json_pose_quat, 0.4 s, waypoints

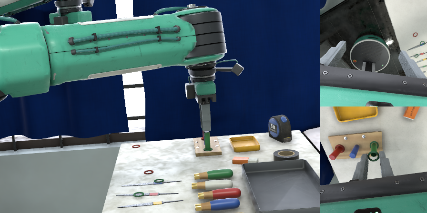R 750 -233 79, 1 1 -100, -77 -64 -1, 23. L 587 50 275, 0 0 -100, 0 -100 0, 110. Camera -387 -956 466, 77 59 -24, 59 -80 -8
{"right": {"position": [0.750, -0.233, 0.079], "rotation": [0.005, -0.906, 0.423, -0.002], "gripper": 0.023}, "left": {"position": [0.587, 0.050, 0.275], "rotation": [0.001, -1.000, 0.000, 0.001], "gripper": 0.110}}

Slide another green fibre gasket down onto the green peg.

{"right": {"position": [0.749, -0.233, 0.076], "gripper": 0.020}, "left": {"rotation": [0.000, -1.000, 0.000, 0.001]}}
